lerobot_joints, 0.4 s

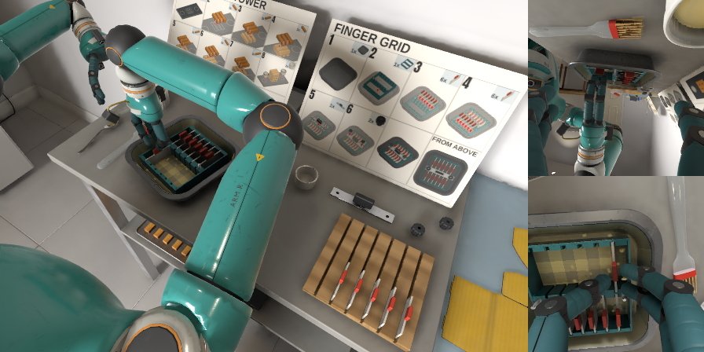R joints 129 37 -72 87 101 -94 18, 496 43 70, 2 5 -100, 46 88 5, 10, tips 0 -14 146, 12 13 147, -12 13 147. L joints 119 50 -84 28 -21 112 -7, 604 164 123, -41 -77 -49, 90 -44 -6, 126, tips 0 75 146, 12 -73 146, -12 -73 146. Torso joints 340. Camera 68 -328 594, 61 15 -78, 29 -96 4
{"right_j1.pos": 128.7, "right_j2.pos": 37.0, "right_j3.pos": -72.0, "right_j4.pos": 87.5, "right_j5.pos": 101.0, "right_j6.pos": -94.0, "right_j7.pos": 17.6, "right_grip.pos": 8, "right_thumb_x.pos": 0.0, "right_thumb_y.pos": -14.3, "right_thumb_z.pos": 145.6, "right_index_x.pos": 11.5, "right_index_y.pos": 12.7, "right_index_z.pos": 146.9, "right_middle_x.pos": -11.5, "right_middle_y.pos": 12.7, "right_middle_z.pos": 147.0, "left_j1.pos": 119.1, "left_j2.pos": 50.4, "left_j3.pos": -84.0, "left_j4.pos": 28.3, "left_j5.pos": -21.0, "left_j6.pos": 111.7, "left_j7.pos": -6.8, "left_grip.pos": 100, "left_thumb_x.pos": 0.0, "left_thumb_y.pos": 74.6, "left_thumb_z.pos": 145.7, "left_index_x.pos": 11.5, "left_index_y.pos": -73.1, "left_index_z.pos": 146.4, "left_middle_x.pos": -11.5, "left_middle_y.pos": -72.6, "left_middle_z.pos": 146.3, "t1.pos": 340.4}

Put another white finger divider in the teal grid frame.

{"right_j1.pos": 130.0, "right_j2.pos": 43.8, "right_j3.pos": -70.3, "right_j4.pos": 93.9, "right_j5.pos": 104.4, "right_j6.pos": -95.9, "right_j7.pos": 17.6, "right_grip.pos": 11, "right_thumb_x.pos": 0.0, "right_thumb_y.pos": -15.8, "right_thumb_z.pos": 145.4, "right_index_x.pos": 11.5, "right_index_y.pos": 15.3, "right_index_z.pos": 146.9, "right_middle_x.pos": -11.5, "right_middle_y.pos": 15.2, "right_middle_z.pos": 147.0, "left_j1.pos": 119.3, "left_j2.pos": 50.6, "left_j3.pos": -84.0, "left_j4.pos": 28.6, "left_j5.pos": -21.0, "left_j6.pos": 111.6, "left_j7.pos": -6.7, "left_grip.pos": 100, "left_thumb_x.pos": 0.0, "left_thumb_y.pos": 74.7, "left_thumb_z.pos": 145.8, "left_index_x.pos": 11.5, "left_index_y.pos": -73.3, "left_index_z.pos": 146.2, "left_middle_x.pos": -11.5, "left_middle_y.pos": -72.7, "left_middle_z.pos": 146.3, "t1.pos": 339.7}
